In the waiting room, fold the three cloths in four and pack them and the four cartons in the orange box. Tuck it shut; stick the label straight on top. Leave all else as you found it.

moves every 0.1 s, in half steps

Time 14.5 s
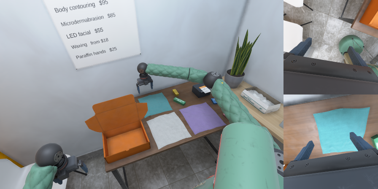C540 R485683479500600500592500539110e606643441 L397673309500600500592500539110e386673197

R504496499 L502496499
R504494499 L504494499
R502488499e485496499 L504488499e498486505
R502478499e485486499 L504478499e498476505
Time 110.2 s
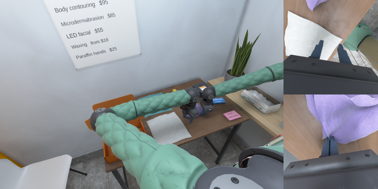C540 R597716428500600500491500600002e711608411 L555688396500600500554500416044e441618346

hold
hold
hold
hold
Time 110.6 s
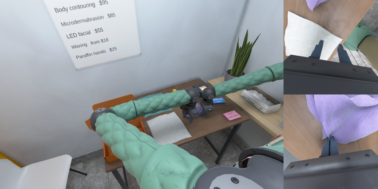C540 R597716428500600500491500600002e711608411 L555688396500600499554500416044e441618346

hold
hold
hold
hold
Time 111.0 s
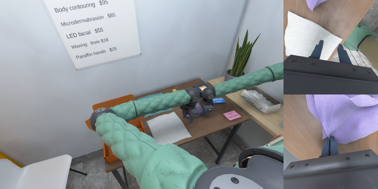C540 R597716428500600500491500600002e711608411 L555688396500600499554500416044e441618346

R499498496
hold
R499500498
hold
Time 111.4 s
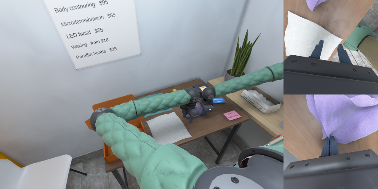C540 R597716428500600500491500600002e711608411 L555688396500600499554500416044e441618346

hold
hold
hold
hold
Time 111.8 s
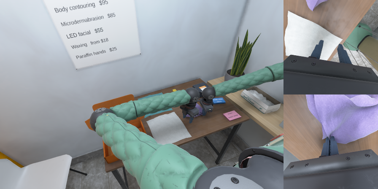C540 R597716428500600500491500600002e711608411 L555688396500600499555500416044e441618346

hold
hold
hold
R499498498
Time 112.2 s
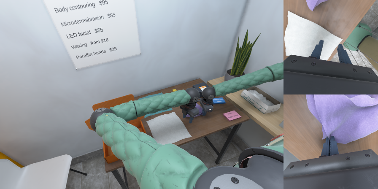C540 R597716428500600500491500600002e711608411 L555688396500600499554500416044e441618346

hold
hold
R499500496
hold
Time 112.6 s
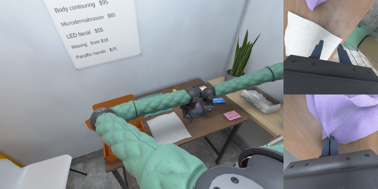C540 R597716428500600500492500600002e711608411 L555688396500600499554500416044e441618346

hold
hold
R501498497
hold
